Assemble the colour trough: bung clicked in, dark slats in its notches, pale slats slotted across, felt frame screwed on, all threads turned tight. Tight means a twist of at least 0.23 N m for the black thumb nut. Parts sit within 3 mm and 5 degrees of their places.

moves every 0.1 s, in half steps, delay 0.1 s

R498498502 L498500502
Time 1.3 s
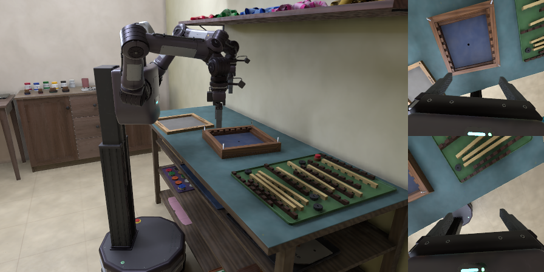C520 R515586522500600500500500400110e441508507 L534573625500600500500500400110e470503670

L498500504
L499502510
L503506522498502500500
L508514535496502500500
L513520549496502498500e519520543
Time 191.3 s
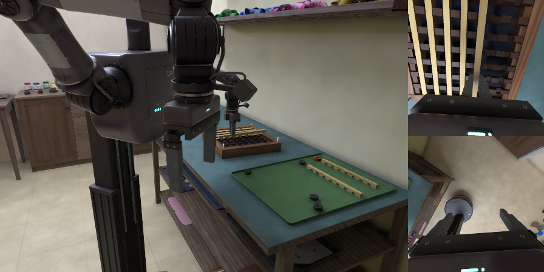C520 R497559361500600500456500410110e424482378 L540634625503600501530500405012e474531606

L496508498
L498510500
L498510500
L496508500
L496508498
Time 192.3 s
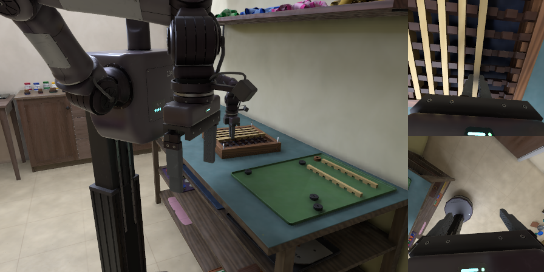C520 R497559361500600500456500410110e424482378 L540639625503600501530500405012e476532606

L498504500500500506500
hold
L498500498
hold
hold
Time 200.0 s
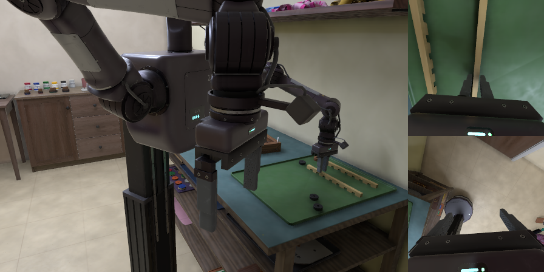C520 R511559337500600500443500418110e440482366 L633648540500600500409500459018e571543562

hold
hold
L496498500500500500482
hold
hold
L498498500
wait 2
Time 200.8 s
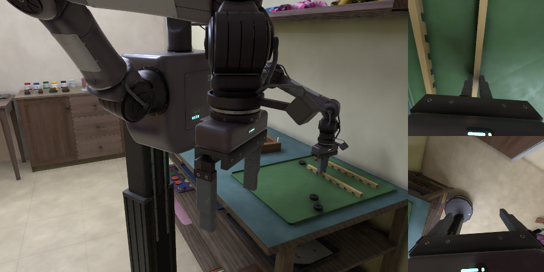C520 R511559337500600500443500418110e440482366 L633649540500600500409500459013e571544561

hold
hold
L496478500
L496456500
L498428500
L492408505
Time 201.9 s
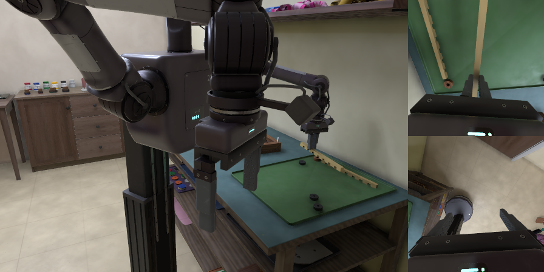C520 R511559337500600500443500418110e440482366 L622626556500600499402500481012e556535573

L425500599500568500500
L425498597498568500500
L425498597498568500500e441470514
L425498599500568500500e443472510
L425498599500568500500e456472505
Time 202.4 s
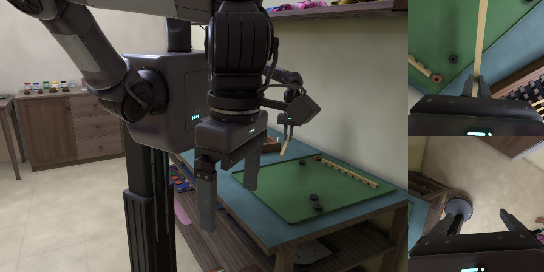C520 R511559337500600500443500418110e441482365 L602626584499600498410500544012e537526581

L425498599498570500500
L425498599498570502500
L425498599500566502500
L427498597500560500500
L434508588500542500500e496498500
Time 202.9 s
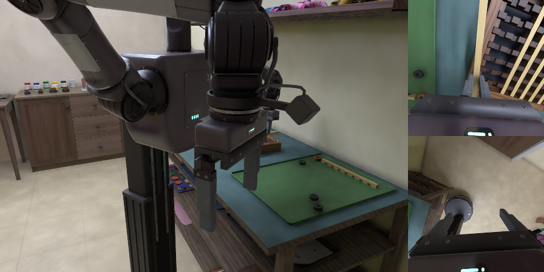C520 R511559337500600500443500418110e441482365 L582626612497600498455500589012e528518580

L445520573500522500500
L465530544500510500500
L483530519
L496518504502500500500
hold
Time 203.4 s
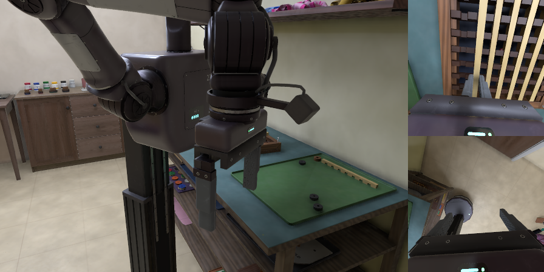C520 R511559337500600500443500418110e441482365 L572633626496600498470500595012e529520581

hold
hold
hold
L496504500
L498508498
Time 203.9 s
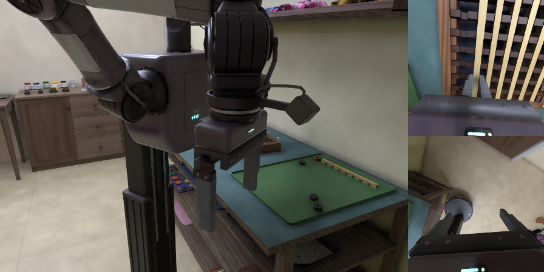C520 R511559337500600500443500418110e441482365 L572633626496600499470500595012e529520581

L498510498
L496510498
L496508500
L498508500
L500510500
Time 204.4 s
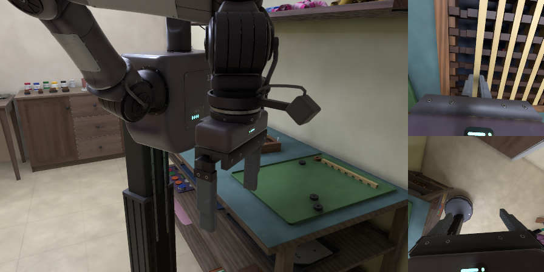C520 R511559337500600500443500418110e441482365 L572636625496600499470500595012e530522581

L500510500
L498508500
L498508500500500498500
L496508500500500496500
L496504498502500494500
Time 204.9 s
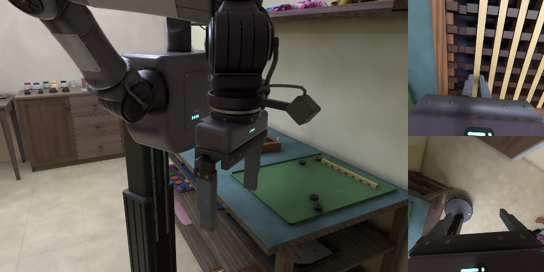C520 R511559337500600500443500418110e441482365 L572640625497600499470500595012e531524581

L496502498502500494500
L496500500
L498500500
L498500500
hold
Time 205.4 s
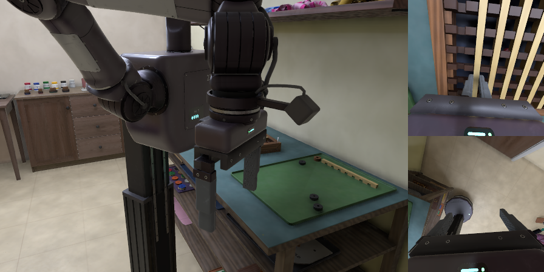C520 R511559337500600500443500418110e441482365 L572640625500600500470500595012e529524582

hold
L496498500500500500511
hold
hold
hold
hold
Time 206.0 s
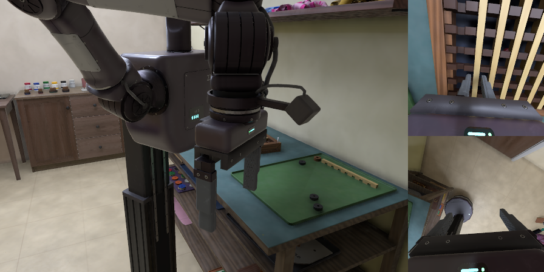C520 R511559337500600500443500418110e441482365 L572641625500600500470500595023e529524582

hold
L500480498
L504460494500500500495
L522450477500494500500
L545450459500486500500
L570468443500470500500e512504499
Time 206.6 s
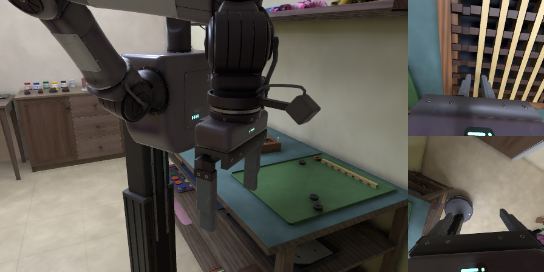C520 R511559337500600500443500418110e441482365 L574634623500600500468500595023e528520581

L587490430500452500500e526526502
L595500422500442500500e538534501
L593500424500440500500
L591498424500438500500
L589496424500436500500
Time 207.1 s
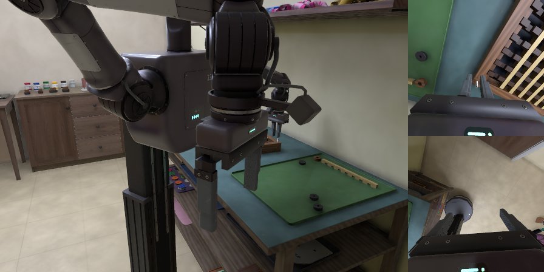C520 R511559337500600500443500418110e441482365 L598630604500600500430500572018e536525581

L591496424500436498500
L591498424500436498500
L591498424500436500500
L593498424500436500500
L593498424500436500500
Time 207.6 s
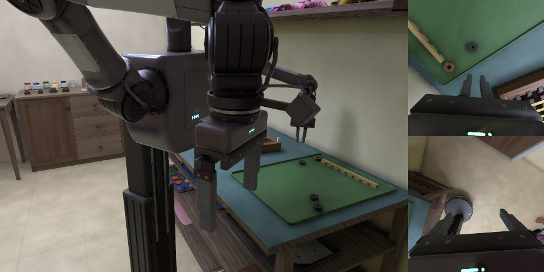C520 R511559337500600500443500418110e441482365 L624630583500600500402500519018e555534574

L589498424500438500500
L585498425500446498500
L581500429500454498500e589524400
L560508448500468500500e573518397
L536514468e554516417
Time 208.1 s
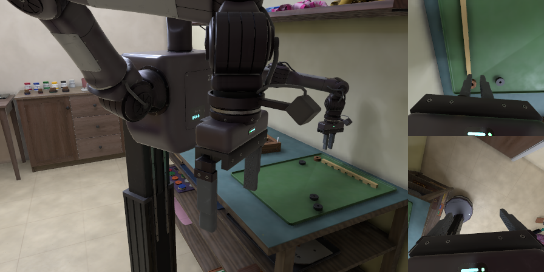C520 R511559337500600500443500418110e440482365 L647630565500600500405500469018e579543553

L521522481500496500500e537520420
L517524485500496498500e534528418
L517520485e520528435
L507526490e508522466
L498522496e501514488
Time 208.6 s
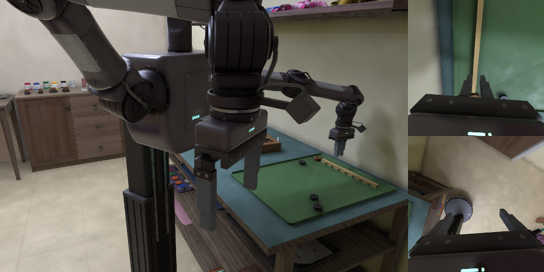C520 R511559337500600500443500418110e440482366 L658636556500600500409500458018e589549532

L494510500e500506496
Le500502498
hold
hold
hold
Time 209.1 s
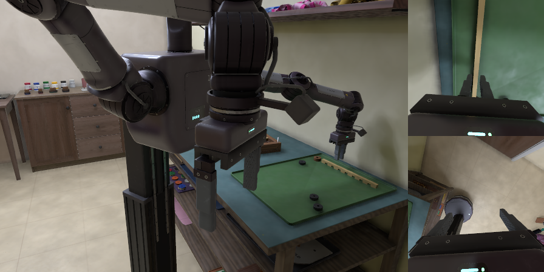C520 R511559337500600500443500418110e440482366 L658640556500600500409500458018e589550531

hold
hold
L492496497
hold
hold
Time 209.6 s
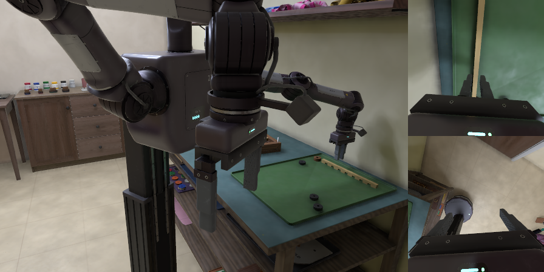C520 R511559337500600500443500418110e440482366 L658640556500600500409500458018e589550531

L492512505
L491528509500498500500
L491532507e498520494
L494528504e494512502
L494522502
